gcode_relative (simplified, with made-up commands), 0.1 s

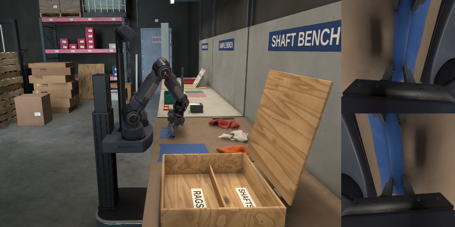R 310 -65 824, -35 0 -94, 94 0 -35, 26. L 311 77 824, -34 0 -94, -94 -1 34, 26. Base. Camera 295 -1817 1374, 1 97 -23, 100 -1 -1

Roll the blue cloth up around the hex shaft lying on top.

T1 G91 G1 X-1.2 Y0.1 Z0.0 A0.2 B-1.8 C0.0 S0.0
T2 G91 G1 X-0.3 Y0.0 Z0.1 A0.0 B-1.6 C0.1 S0.0
